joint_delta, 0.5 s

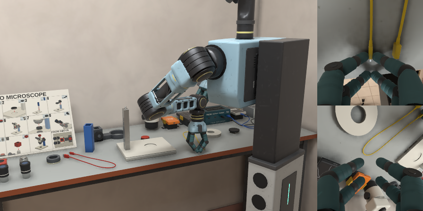R joints 22 37 -8 97 64 -101 -94, 487 -264 157, 8 42 -91, -39 85 36, 18, tips 18 -17 131, 19 17 131, -19 17 131, -19 -17 131. L joints 50 10 -92 96 53 -88 147, 302 -36 19, -6 4 -100, -51 -86 0, 5, tips 19 11 131, 19 -10 131, -19 -6 131, -19 9 131. Torso joints 750. Base. Camera -658 1071 607, 72 -65 -25, -67 -74 -1

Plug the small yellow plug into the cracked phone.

R500500500500500500500504t500496500i500504500m500504500r500496500 L502500502502503497498495t500484493i500523487m500525486r500477487 B500500500
